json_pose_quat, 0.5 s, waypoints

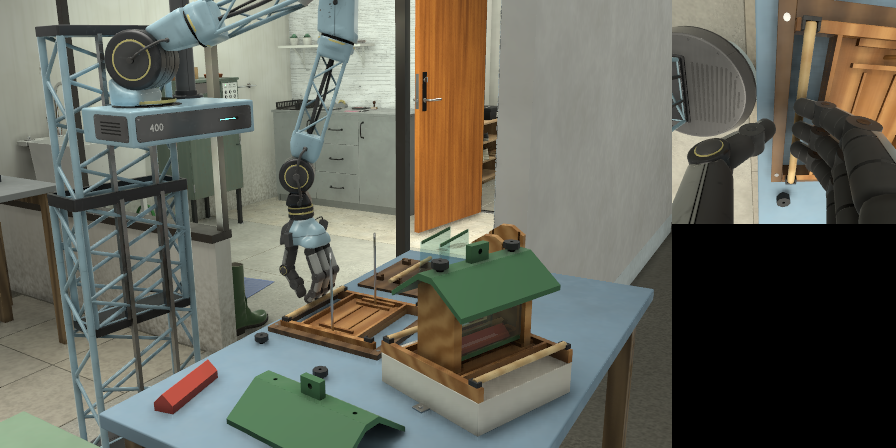R 405 168 50, 7 1 -100, 99 14 7, 19, tips 0 -22 175, 30 20 178, 0 20 178, -30 20 178. Base. Camera 1483 -933 609, -65 72 -25, 75 66 -3
{"arm": {"position": [0.405, 0.168, 0.050], "rotation": [0.025, 0.655, 0.755, 0.026], "gripper": 0.019, "thumb": [0.000, -0.022, 0.175], "index": [0.030, 0.020, 0.178], "middle": [0.000, 0.020, 0.178], "ring": [-0.030, 0.020, 0.178]}, "base": [0.000, 0.000, 0.000]}

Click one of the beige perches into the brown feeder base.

{"arm": {"position": [0.406, 0.168, 0.039], "gripper": 0.020, "thumb": [0.000, -0.023, 0.175], "index": [0.030, 0.020, 0.179], "middle": [0.000, 0.021, 0.178]}}
